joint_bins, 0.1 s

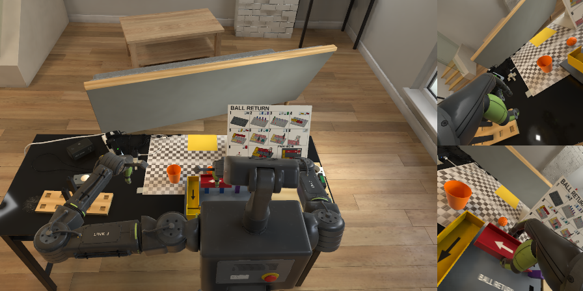R joints 73 7 -91 95 36 -88 90, 475 69 114, 0 -1 -100, 100 0 0, 46, tips 15 16 124, 24 77 125, 6 77 125, -10 43 56, -22 42 51. L joints 103 97 -102 121 72 -58 29, 403 423 226, 1 0 -100, -100 0 -1, 19, tips 15 -23 124, 15 -70 125, 7 -43 74, -10 -40 66, -22 -39 59. Torso joints 383. Base. Camera -424 151 1247, 70 -6 -71, -4 -100 5

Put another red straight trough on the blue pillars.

127 127 127 127 125 129 129 84 128 128 128 128 128 128 128 128 128 128 128 128 128 128 128 128 128 128 128 128 128 128 50 128 128 128 128 128 128 128 128 128 128 128 128 128 128 128 128 128 128 128
